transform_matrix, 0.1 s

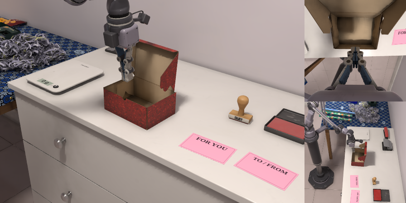R 458 180 135, 11 10 -99, 67 -74 0, 0. Camera 414 -729 542, 11 87 -47, 99 -12 2
matrix: 0.735 0.670 0.108 0.458 0.663 -0.742 0.099 0.180 0.146 -0.001 -0.989 0.135; gripper: 0.000

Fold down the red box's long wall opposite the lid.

matrix: 0.736 0.669 0.109 0.461 0.661 -0.744 0.097 0.182 0.146 0.001 -0.989 0.124
